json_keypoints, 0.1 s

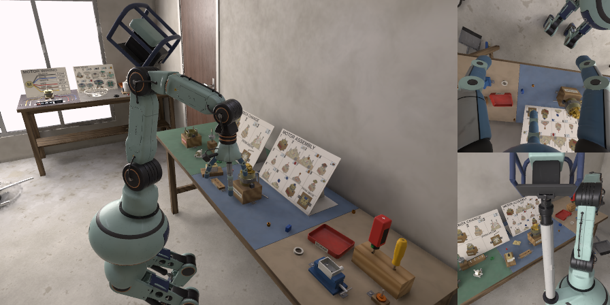R 287 -192 314, 0 0 -100, 0 100 0, 142, tips 0 -82 147, 71 41 147, -71 41 147. Base. Camera 167 -1111 865, 12 89 -43, 99 -13 1
{"arm": {"points": [286.5, -192.3, 433.8, 286.6, -273.4, 313.8, 286.6, -111.3, 313.7], "thumb": [0.0, -81.8, 146.7], "index": [70.7, 40.8, 146.7], "middle": [-70.7, 40.7, 146.7]}, "base": [0.0, 0.0, 0.000]}

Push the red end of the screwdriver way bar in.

{"arm": {"points": [287.1, -192.4, 433.6, 287.2, -273.5, 313.6, 287.2, -111.4, 313.6]}, "base": [27.8, -35.4, 0.001]}
